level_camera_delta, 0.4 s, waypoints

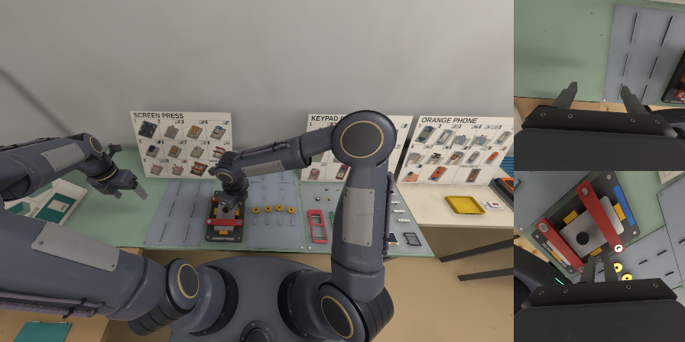R -74 588 300, 0 100 0, 50 0 87, 15. L -441 524 304, 0 100 -1, 100 0 -4, 82. Base. Camera 665, 0 79 62, 100 0 0

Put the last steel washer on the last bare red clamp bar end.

R417501537501500501496 L500500500500500500500 B500500500
